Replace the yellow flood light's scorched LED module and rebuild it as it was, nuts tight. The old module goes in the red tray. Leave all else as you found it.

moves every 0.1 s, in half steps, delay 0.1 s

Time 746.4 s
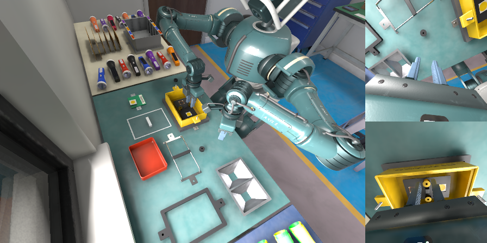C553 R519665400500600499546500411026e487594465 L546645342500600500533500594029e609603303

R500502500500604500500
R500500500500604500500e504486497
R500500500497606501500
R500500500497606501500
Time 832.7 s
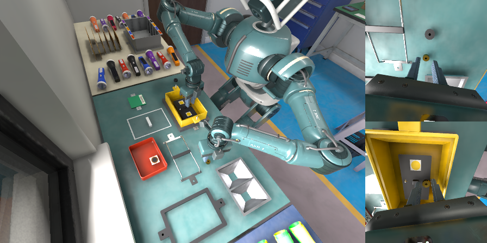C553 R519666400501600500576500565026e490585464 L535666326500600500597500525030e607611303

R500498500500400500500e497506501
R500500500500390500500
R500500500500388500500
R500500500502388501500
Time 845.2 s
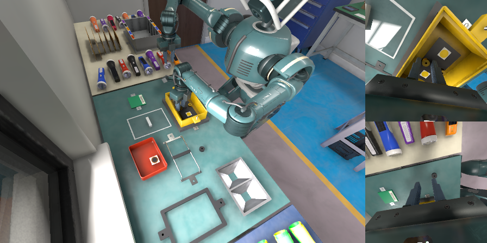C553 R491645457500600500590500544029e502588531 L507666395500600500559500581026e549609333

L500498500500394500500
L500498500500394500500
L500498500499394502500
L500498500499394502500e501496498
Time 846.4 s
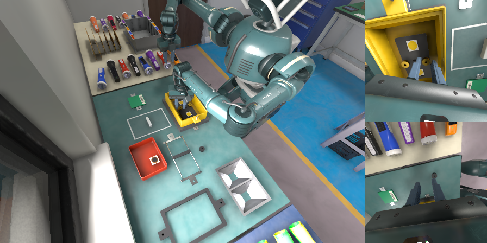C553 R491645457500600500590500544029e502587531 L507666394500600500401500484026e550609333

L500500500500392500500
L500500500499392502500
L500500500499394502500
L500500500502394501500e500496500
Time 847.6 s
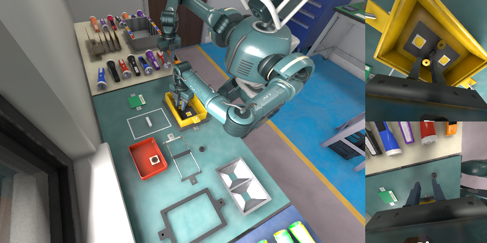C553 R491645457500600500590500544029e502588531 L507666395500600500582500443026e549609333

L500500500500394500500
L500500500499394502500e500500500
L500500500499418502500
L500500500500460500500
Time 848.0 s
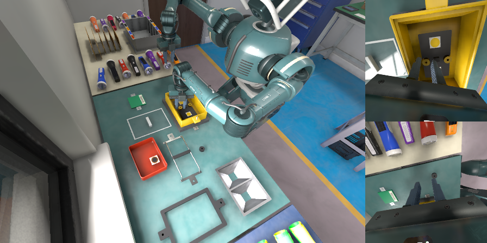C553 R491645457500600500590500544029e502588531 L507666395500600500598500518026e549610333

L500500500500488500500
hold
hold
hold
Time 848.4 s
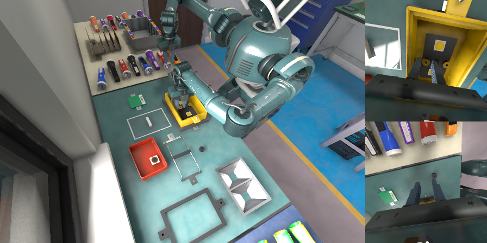C553 R491645457500600500590500544029e502588531 L507666395500600499593500536026e549610333

L500502500
L500504500500502500474
hold
hold
hold
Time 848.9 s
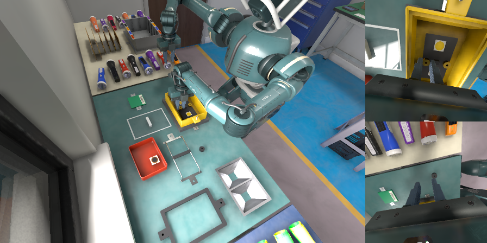C553 R491645457500600500590500544029e502588531 L507666395500600499594500535018e549610333

L500500500500506500500
L500500500500542500500
L500500500500584500500
L500500500501604498500e501492498
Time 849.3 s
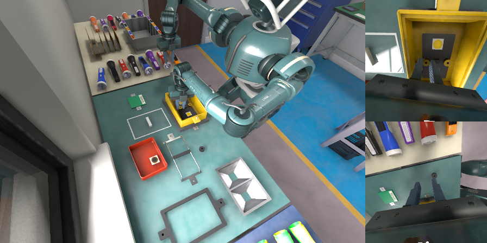C553 R491645457500600500590500544029e502588531 L507666395500600500599500515018e549610333

L500500500501606498500
L500500500499606497500
L500500500499606497500
L500500500499606497500
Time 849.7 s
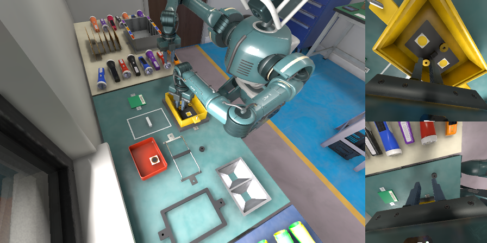C553 R491645457500600500590500544029e502588531 L507666395500600500580500440018e550610332

L500500500499606497500e496494505
L500500500498606499500
L500500500498606499500
L500500500498608499500
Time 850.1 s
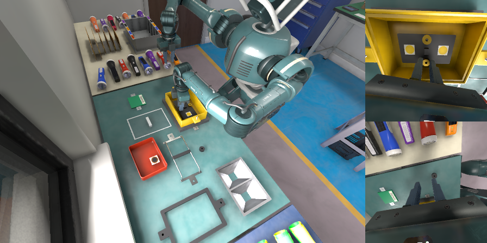C553 R491645457500600500590500544029e502589531 L507666395500600501514501401018e550609332

L499500502498608499500e496490505
L499500502498606499500
L499500502498606499500
L499500502499608502500
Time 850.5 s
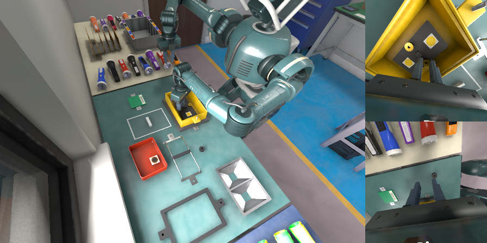C553 R491645457500600500590500544029e502588531 L507666394501600500439501420018e550609332

L499500502500608500500
L499500502500606500500e500492500
L499500502500606500500
L499500502500608500500
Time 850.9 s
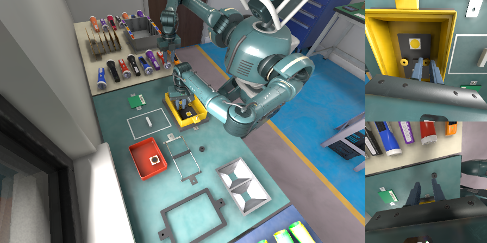C553 R491645457500600500590500544029e502588531 L507666394500600500401500487018e550609333

L499500502500608500500
L499500502500606500500
L499500502500606500500
L499500502498606499500e497490501
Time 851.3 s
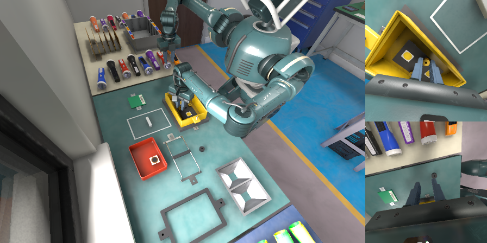C553 R491645457500600500590500544029e502588531 L507666394500600500422500562018e550609332

L499498502498606499500
L500498500499608497500
L500498500498608499500
L500498500498606499500
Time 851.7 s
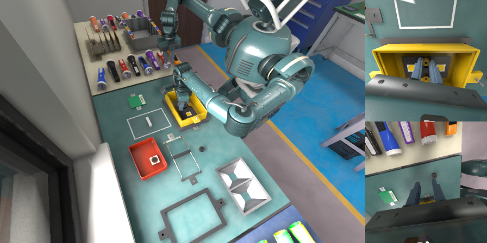C553 R491645457500600500590500544029e502588531 L507666394500600500489500599018e550608332

L499498502498606499500e496492503
L500498500498606499500
L500498500498600499500
L500498500500564500500
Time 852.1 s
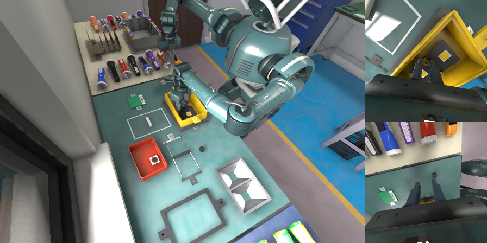C553 R491645457500600500590500544029e502587531 L507666395501600500563500578018e549608333

hold
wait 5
L500496500
hold
hold
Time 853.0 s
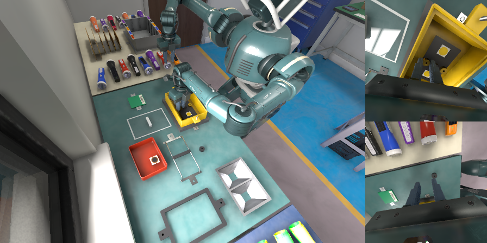C553 R491645457500600500590500544029e502588531 L507666395500600500576500565018e550608333

L500496500500500500510
L500496500500500500508
hold
hold
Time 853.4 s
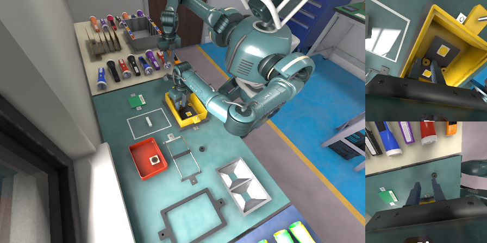C553 R491645457500600500590500544029e502587531 L507666395500600500576500565026e550608333

L502502501500478500500
L502500501499436502500
L500498500499404502500e497496501
L500500500500394500500
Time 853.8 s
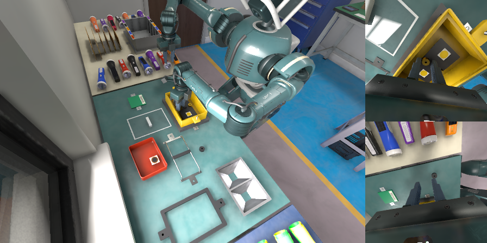C553 R491645457500600500590500544029e502588531 L507666395500600500552500585026e550608333

L500500500500394500500
L500500500500394500500e498498499
L500500500500394500500
L500500500499392502500
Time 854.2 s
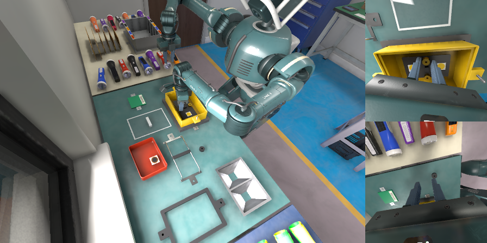C553 R491645457500600500590500544029e502588531 L507666395501600500476500597026e549608333

L500500500501392503500
L500500500502394501500e501498498
L500500500500394500500
L500500500500394500500
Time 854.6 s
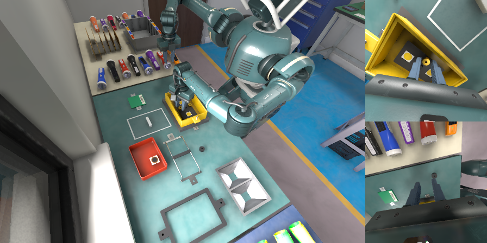C553 R491645457500600500590500544029e502588531 L507666394500600500414500551026e550608332

L500500500500394500500
L500500500500394500500e501498498
L499500502499394502500
L500500500499392502500
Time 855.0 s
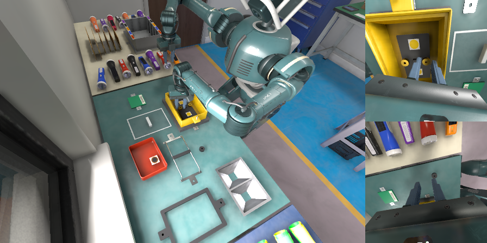C553 R491645457500600500590500544029e502588531 L507666395500600500403500475026e549608333

L500500500500392500500
L500500500502394501500e500498500
L500500500502394501500
L500500500500394500500
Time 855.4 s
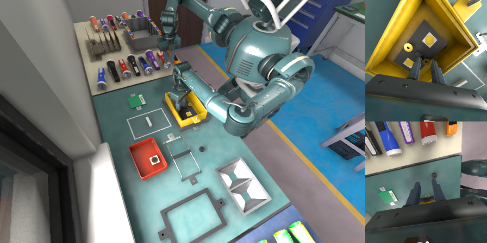C553 R491645457500600500590500544029e502587531 L507666395500600500450500414026e549608333

L500500500500394500500
L500500500500394500500e501496498
L500500500500392500500
L500500500499392502500
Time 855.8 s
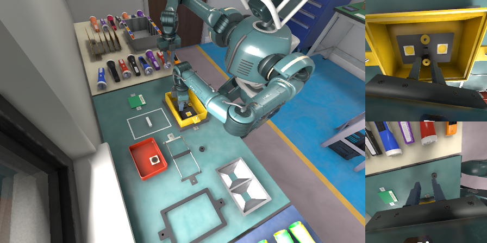C553 R491645457500600500590500544029e502588531 L507666395501600500526500403026e549608333

L500500500499394502500
L500500500502394501500e500500500
L500500500502394501500
L500500500500394500500
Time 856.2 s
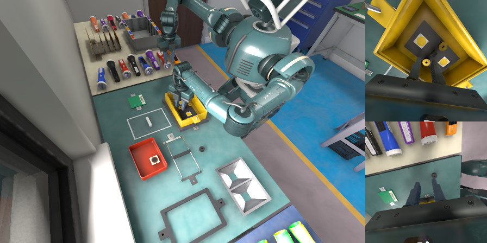C553 R491645457500600500590500544029e502588531 L507666395500600500587500451026e549609333

L500500500500394500500
L500500500499394502500e500500500
L500500500499416502500
L500500500500458500500
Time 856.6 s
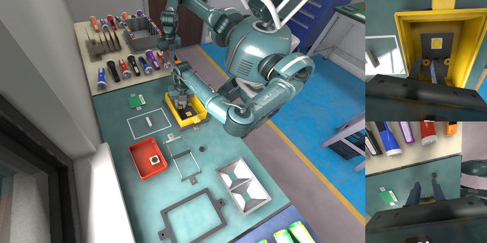C553 R491645457500600500590500544029e502587531 L507666395500600500597500525026e549609333

hold
hold
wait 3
L500502500
hold
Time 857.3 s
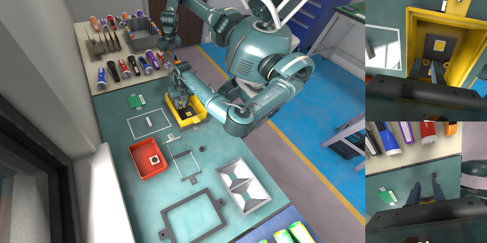C553 R491645457500600500590500544029e502587531 L507666395500600500594500535026e549609333

hold
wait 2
L502502501500500500474
hold
L500502500
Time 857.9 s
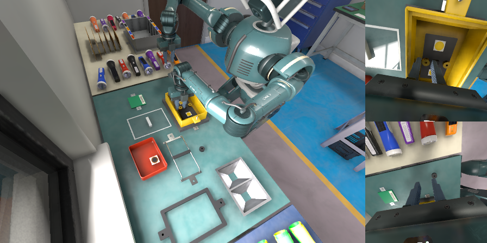C553 R491645457500600500590500544029e502587531 L507666395501600500594500535021e549610333

hold
L500500500500508500500
L500500500500544500500
L500500500500582500500e501492498
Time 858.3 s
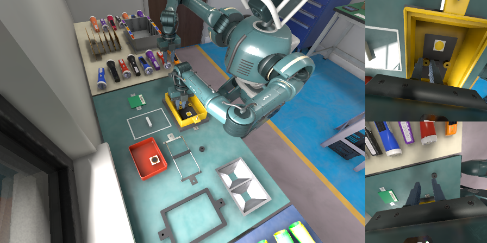C553 R491645457500600500590500544029e502587531 L507666395500600500596500529017e549610333

L500500500500602500500
L499500502500606500500
L499500502501606498500
L500500500499606497500
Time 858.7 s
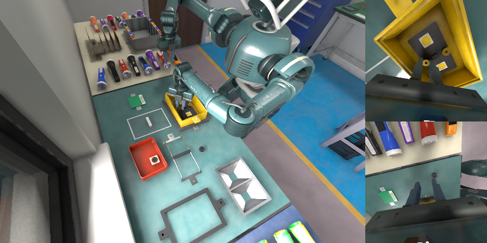C553 R491645457500600500590500544029e502588531 L507666395500600500590500457017e550609333

L500500500499606497500e500496500
L500500500499606497500
L499500502498606499500
L497500501498608499500
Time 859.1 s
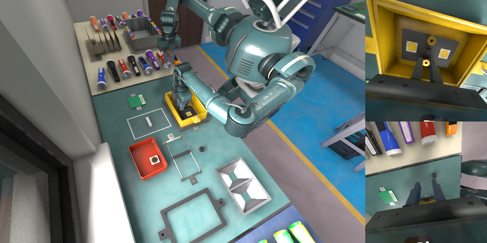C553 R491645457500600500590500544029e502587531 L507666395500600500533501406017e550609332

L497500501498608499500e496492505
L497500501498606499500
L499500502498606499500
L499500502498606499500
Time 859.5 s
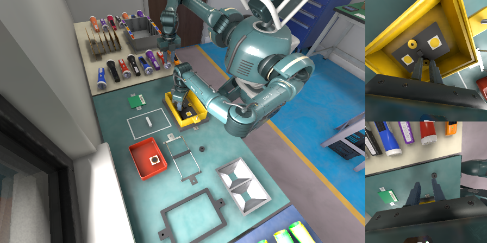C553 R491645457500600500590500544029e502588531 L507666394500600501456501410017e550608332

L498500504498606499500
L498500504497606501500e496490505
L498500504499608502500
L498500504500608500500
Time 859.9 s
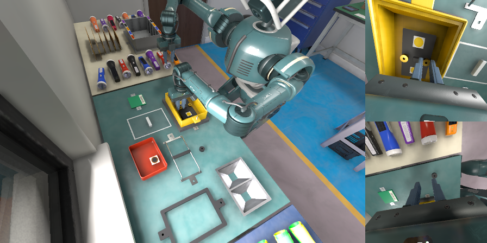C553 R491645457500600500590500544029e502588531 L507666394501600500405501468017e549608333

L498500504500606500500
L498500504500606500500
L500500504500608500500e501496498
L500500504501608498500
